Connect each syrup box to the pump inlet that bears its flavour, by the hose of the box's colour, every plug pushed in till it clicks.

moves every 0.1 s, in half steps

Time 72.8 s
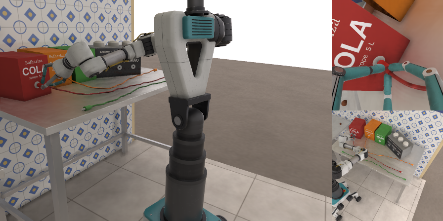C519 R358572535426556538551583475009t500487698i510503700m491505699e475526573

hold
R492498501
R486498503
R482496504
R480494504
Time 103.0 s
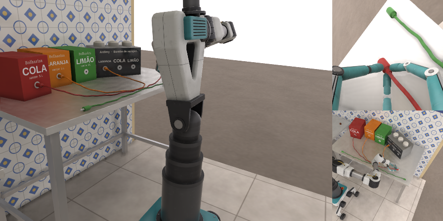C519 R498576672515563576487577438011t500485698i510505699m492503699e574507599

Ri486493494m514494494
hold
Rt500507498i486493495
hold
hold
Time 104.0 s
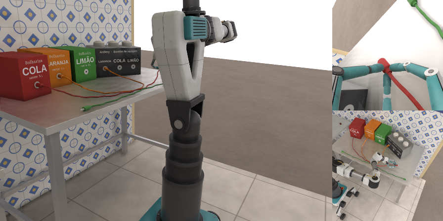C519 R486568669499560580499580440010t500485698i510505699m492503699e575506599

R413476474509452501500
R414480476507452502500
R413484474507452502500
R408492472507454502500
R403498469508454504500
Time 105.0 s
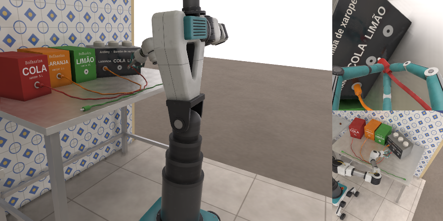C519 R439568655453552571529585457010t500485698i510505699m492503699e562510604

R439524501
R468514513
R488506508
hold
hold
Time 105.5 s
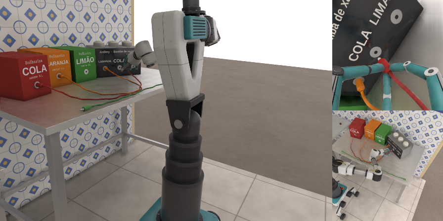C519 R431571656452552571530585457010t500485698i510505699m492503698e554512606

hold
R496494508497502499500
R491492516497504499500
R487490523497504499500
R485492524497504499500
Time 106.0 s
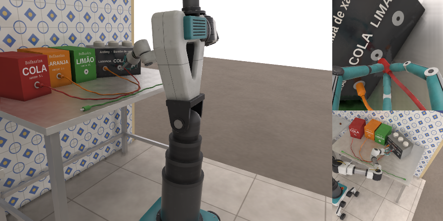C519 R430571659454553571529585456010t500485698i510505699m492503699e553512607

R486494522497504499500
R486500515
R485504511
R484506510
R487502511
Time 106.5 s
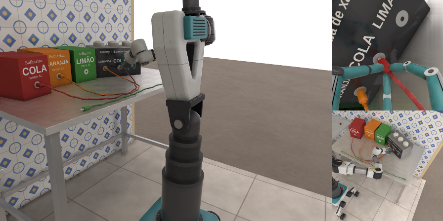C519 R426572663455554571529584454010t500485698i510505699m492503699e548513608

R492496509
R496494508
hold
hold
R500496500
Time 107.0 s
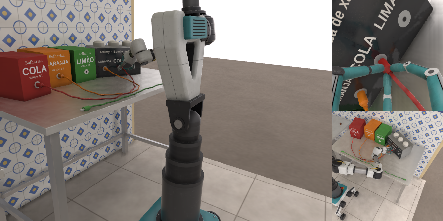C519 R426572664455554571529584454010t500486698i510505699m492504699e547513608

hold
hold
R497496505
R493496511
R490494514
R491494516
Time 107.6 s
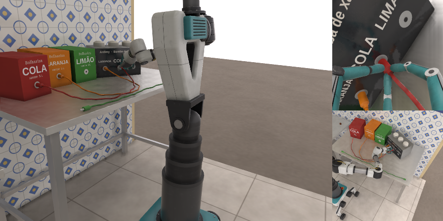C519 R425572665455555571529584454010t500487697i510507699m492505699e547513608

R489492518
R489492518
hold
R493492511m513490495
R496494508
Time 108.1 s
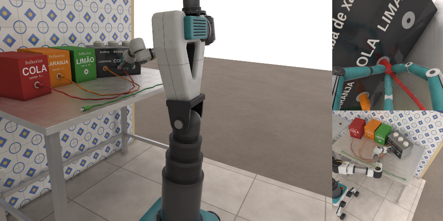C519 R424571666455555570530583454010t500489697i510509699m492507698e546513608

R500498500i486488494
R503500497
R506500492
Ri485491494m513492495
hold
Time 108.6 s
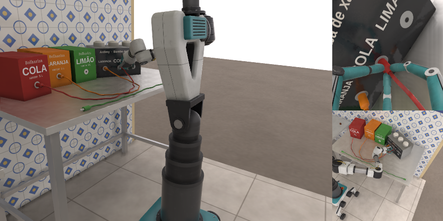C519 R425572666455554571529584454010t500486698i510505699m492504699e546513608

R503496495
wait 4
R503496495t500504499i491495496m508497497
Rt500498501i500501499m498502500
Rt500495502i506504501m492506501
Rt500495502i507505501m491507501
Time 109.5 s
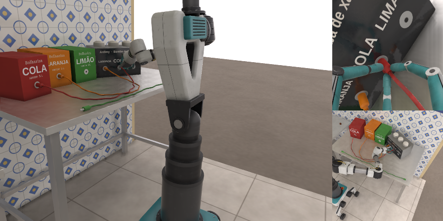C519 R425572666455554571529584454016t500483699i512507699m489505699e547513608

Rt500496501
Rt500499500i502502500m497502500
hold
R504492492
R517470475500506500500
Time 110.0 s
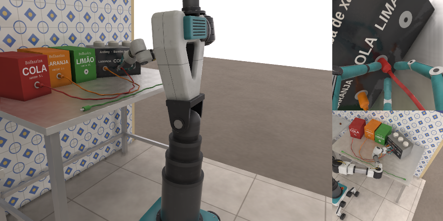C519 R425572665455554571529584454027t500480700i517510700m482510700e547513608

R536448456500512500500
R566436452497522499500
R593440463496532499500
R613454485495538497500
R622468506495542497500
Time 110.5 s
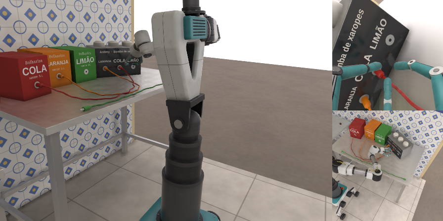C519 R444561659470556577519583447028t500480700i517510700m482510700e555510606

R628480518493542498500
R628486523494542500500
R628490524496540499500
R628494524495538497500
R630498524495534497500
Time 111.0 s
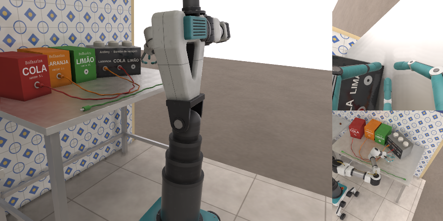C519 R473559665493560580503580440028t500480700i517510700m482510700e567508602

R630500524495532497500
R630506524497528499500
R631510526497526499500
R631516526497522499500e571494455
R631518526497520499500e568498452
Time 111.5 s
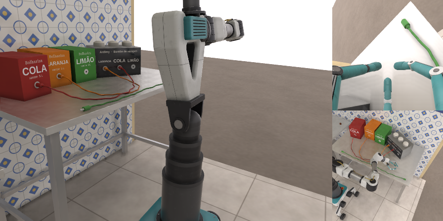C519 R503562671510562578492579439028t500480700i517510700m482510700e582504594

R629522526497520499500e566496452
R623526526497520499500e559494455
R597542525498516501500
R564554521498512501500
R530542515500508500500
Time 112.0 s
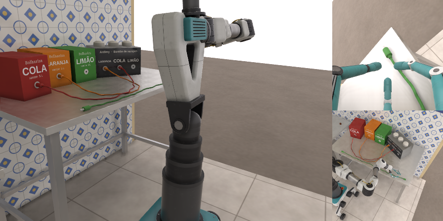C519 R525571677519563575484577439028t500480700i517510700m482510700e593504586

hold
R504504499
hold
hold
R499510517500512500500
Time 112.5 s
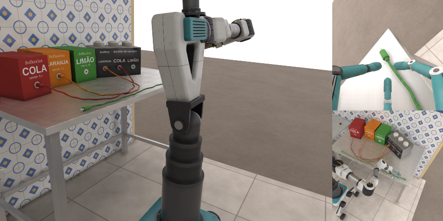C519 R526573677520563575483578439028t500480700i517510700m482510700e592504586

R498524539500524500500
R498536556499532498500
R503542560499532498500
R511540553502524499500
R516538541502514499500
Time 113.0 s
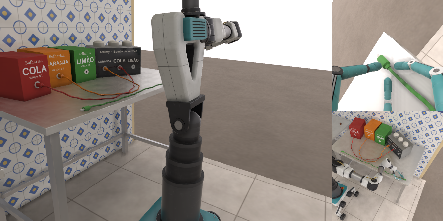C519 R527580688535563569473578443028t500480700i517510700m482510700e580507596

R516532528
R513524519500502500500
R508514510
hold
Ri501505501
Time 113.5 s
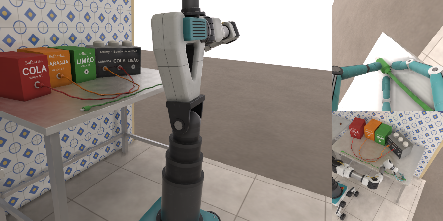C519 R529585692537563569471578444023t500480700i516506698m484506698e577508597

Rt500506500i496502501m503502502
hold
Rt500500499i496501501m504502501
Rt500499499i496500500m505500500
Ri496500500m505500500
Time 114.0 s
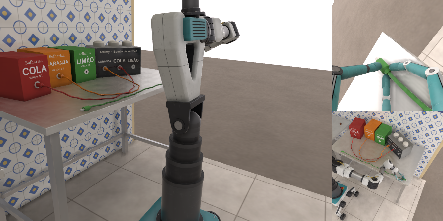C519 R529585692537563569471578444016t500480699i511503699m489503699e577508597

Ri496501501m504501501
Ri499503500m501503500
Rt500506498i495500498m506500498
Rt500510497i490497496m511497496
Rt500510497i489496496m512496496
R501488497t500510497i488495496m513495495
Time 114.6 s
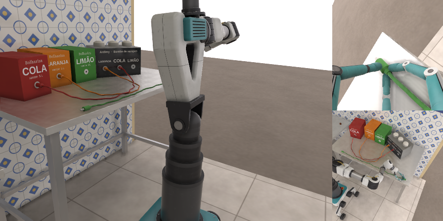C519 R529585693537563569471578444013t500481699i509503698m491503699e577508597

R501462497t500510497
R501436497
R501420496
R499430496
R501456496
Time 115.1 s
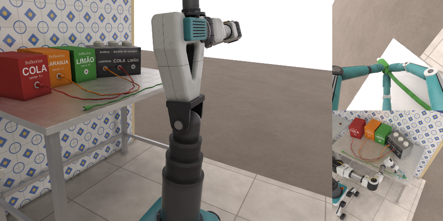C519 R530573693536563569471578444010t500485697i510504699m491503699e580506596

hold
hold
hold
R499496498
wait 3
R499498498
hold
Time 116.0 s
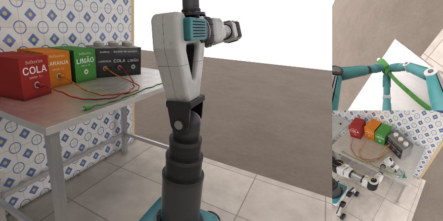C519 R529572693536563569471578444010t500485697i510504699m491503699e580506596

hold
hold
R498492494508486499500
R493486492515472499500
R492482488521462499500e552492466
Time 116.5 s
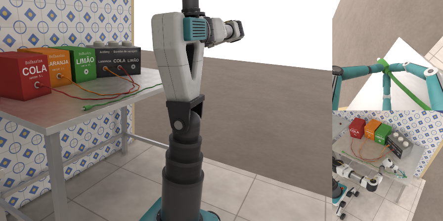C519 R528571693530559575477581446010t500485697i510504699m491503699e582506594

R489482487523458499500
R487484487521456499500
R487488487520454497500
R488484489518454498500
R485484488518454498500
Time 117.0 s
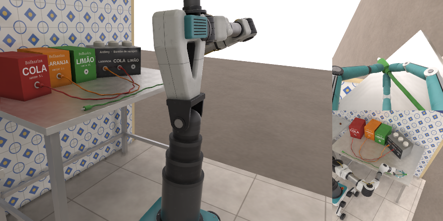C519 R524568692506547588493588453010t500485697i510504699m491503699e594503585

R486484490514454497500
R484486491511452496500
R482486491505452496500e537496458
R480486490499452496500
R470488491490454495500
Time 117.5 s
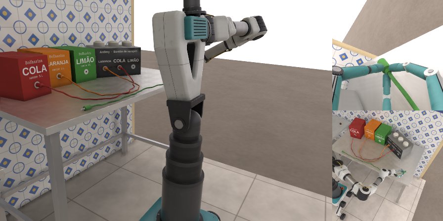C519 R517565690473542587513591460010t500485697i510504699m491503699e603500576

R458488487483456493500
R428492475482462491500
R401496463483470493500
R381502453488480496500
R373506448493488498500e452510552
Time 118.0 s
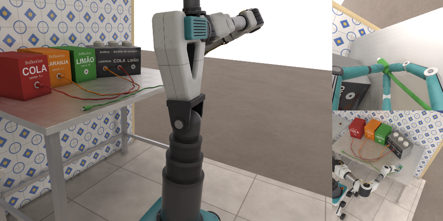C519 R500565684457553573527585454010t500485697i510504699m491503698e599492579

R373506443e450528553
R373506441e443536557
R373508441497498499500e437542557
R372506444e425544559
R375508447
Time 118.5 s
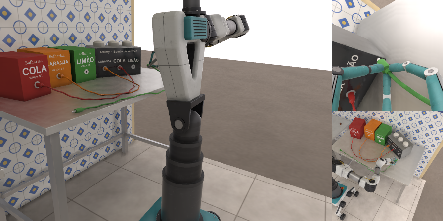C519 R469568671456555571529584453010t500485697i510504699m491503698e586499591

R379510454
R403512480
R432514506
R463510517
hold
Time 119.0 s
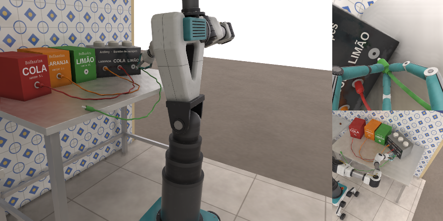C519 R452571670456555571529583453010t500485697i510504699m491503698e572508600

hold
hold
hold
R501496497500498500500
hold
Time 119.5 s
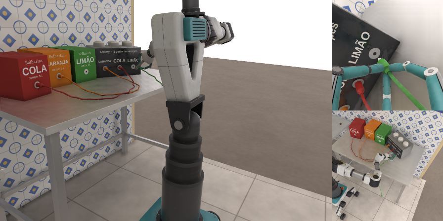C519 R452571670455555571529584453010t500486697i510504699m491503698e571508600

hold
Rt500506499i487494495m513494495
hold
R497496499500502500500
R494496506503504501500t500507498i486494495
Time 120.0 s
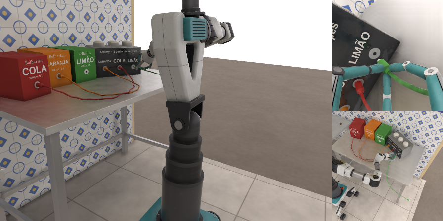C519 R452571670455555571529583453010t500486698i510503699m491503698e571508600

R490496514503508501500
R488496521503510501500
R486496522503510501500
R483498518
R484502516e476504510
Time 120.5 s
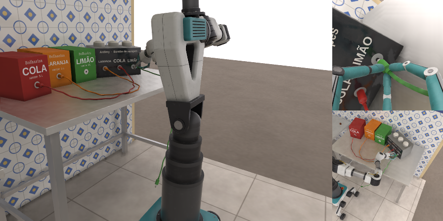C519 R449571675459554574526584453010t500486698i510504699m491504698e567511602

R485506511e477504508
R487504511
R488502508
R491496510
hold
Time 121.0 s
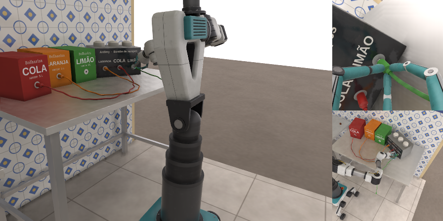C519 R447572677459554574526584453010t500487697i510505699m492504699e563512604

R497494505
hold
hold
hold
hold
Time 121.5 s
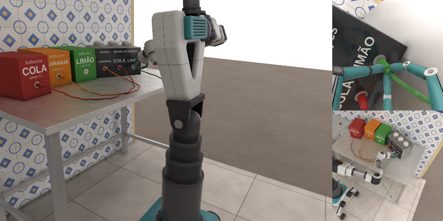C519 R447572678459553574526584453010t500487697i510504699m491504699e563512604

R496496506
R493494511
R490492514
R489492516
R489492518
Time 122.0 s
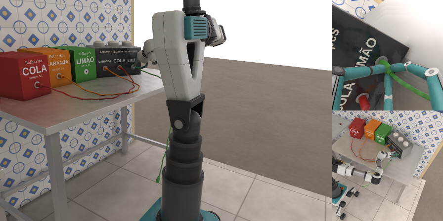C519 R446571679459554574526584453010t500489697i511506699m492506699e562512604

R487492519
hold
hold
R496496508i485490494m513489495
R501498502
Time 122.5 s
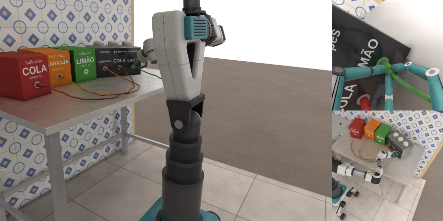C519 R445571680459554574526584453010t500490696i511507699m492508699e561513604

R503500497
R506500492m513490495
R504500492t500504499i485492495m513492495
Ri485492495m513492495
hold
